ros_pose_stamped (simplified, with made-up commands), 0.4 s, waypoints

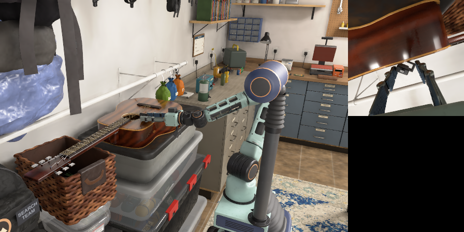R 543 -59 1080, 99 -1 -15, 2 100 5, 57. Camera -148 1193 1622, 37 -86 -35, -91 -41 3
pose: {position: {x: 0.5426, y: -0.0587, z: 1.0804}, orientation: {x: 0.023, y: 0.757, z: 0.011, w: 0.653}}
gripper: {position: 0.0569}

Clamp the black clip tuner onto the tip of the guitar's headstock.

pose: {position: {x: 0.5428, y: -0.0585, z: 1.1045}, orientation: {x: 0.023, y: 0.757, z: 0.010, w: 0.653}}
gripper: {position: 0.0455}
